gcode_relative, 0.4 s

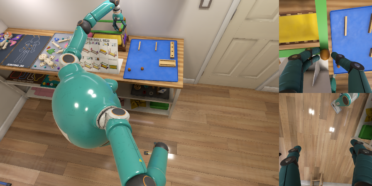R 112 -456 64, 1 1 -100, 64 77 1, 126, tips 0 -75 146, 12 74 147, -12 74 147. L 573 465 248, 1 0 -100, 53 -84 1, 29, tips 0 23 145, 12 -23 147, -12 -23 146. Base. Camera -9 -498 1024, 30 41 -86, 74 -67 -5

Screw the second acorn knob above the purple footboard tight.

T2 G91 G1 X0.7 Y2.3 Z0.1 A-0.1 B0.4 C47.7 S30.1
T2 M100 (thumb) 0.0 1.1 0.5
